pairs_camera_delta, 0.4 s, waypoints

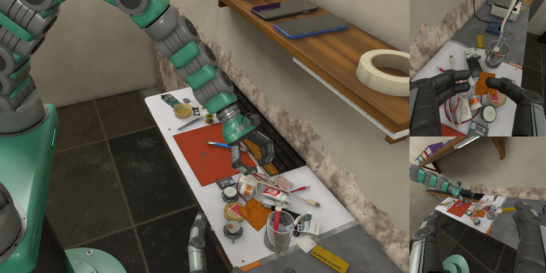R 54 168 506, 41 -34 85, 82 53 -19, 126, tips 0 -75 146, 12 74 147, -12 74 147. L 143 82 873, 51 86 0, -72 43 -55, 24, tips 0 21 130, 12 -20 131, -12 -20 131. Camera 761, 0 -76 -65

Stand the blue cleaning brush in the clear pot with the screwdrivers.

R: position x=+0 y=+0 z=+0 | L: position x=-32 y=-37 z=+87 rotation rx=+18.3 ry=-19.8 rz=+8.9 grip=+1 thumb thumb_x=+0 thumb_y=+0 thumb_z=+0 index index_x=+0 index_y=+0 index_z=+0 middle middle_x=+0 middle_y=+0 middle_z=+0
